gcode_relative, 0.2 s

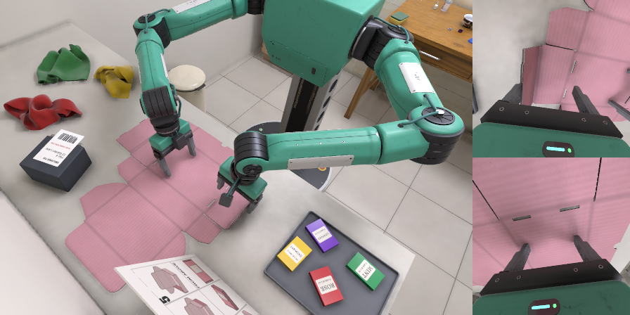R 672 -49 17, 0 25 -97, -100 1 0, 92. L 671 160 47, 0 -12 -99, 1 -99 12, 92. Base. Camera 1008 376 737, -51 -34 -79, -63 78 6

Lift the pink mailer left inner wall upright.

T1 G91 G1 X0.0 Y0.0 Z0.0 A0.0 B0.0 C0.0 S92.0
T2 G91 G1 X0.1 Y-0.3 Z-21.4 A2.2 B0.0 C0.0 S92.0
